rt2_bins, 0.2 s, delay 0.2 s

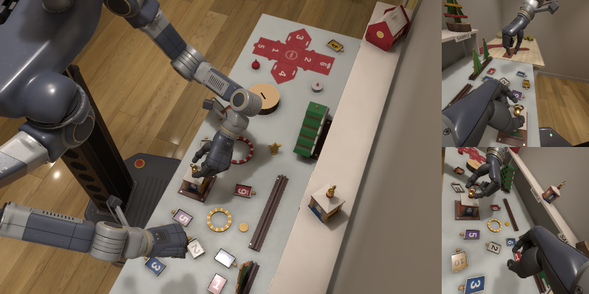R 330 -360 153, 0 0 -100, 83 55 0, 8, tips 15 30 124, 16 62 125, 6 44 74, -10 40 66, -21 39 60. L 325 -113 116, -65 -15 -74, -23 97 1, 18, tips 15 -23 124, 15 -70 126, 6 -43 74, -10 -40 66, -21 -39 59. Base. Camera 566 -665 1208, -14 49 -86, 98 21 -4

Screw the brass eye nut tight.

0 128 128 128 128 128 128 235 128 128 128 128 128 128 128 128 128 128 128 128 128 128 128 128 129 128 127 128 203 207 128 128 128 128 128 128 128 128 128 128 128 128 128 128 128 128 128 128
